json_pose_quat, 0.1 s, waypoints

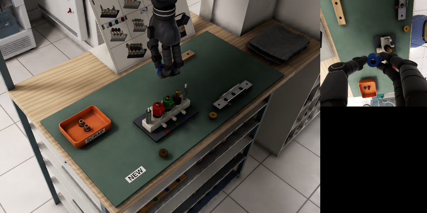R 784 -59 159, -3 0 -100, -96 28 3, 25, tips 0 -26 176, 15 25 178, -15 17 178. Base. Camera 298 534 785, 44 -54 -72, -75 -66 4
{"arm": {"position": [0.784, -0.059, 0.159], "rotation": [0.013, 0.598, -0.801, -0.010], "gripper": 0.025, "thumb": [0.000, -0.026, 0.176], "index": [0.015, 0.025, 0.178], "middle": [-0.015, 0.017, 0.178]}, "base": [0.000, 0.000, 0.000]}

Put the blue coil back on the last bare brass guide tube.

{"arm": {"position": [0.756, -0.064, 0.161], "rotation": [0.018, 0.599, -0.801, -0.013], "gripper": 0.011, "thumb": [0.000, -0.013, 0.172], "index": [0.015, 0.015, 0.175], "middle": [-0.015, 0.008, 0.174]}}
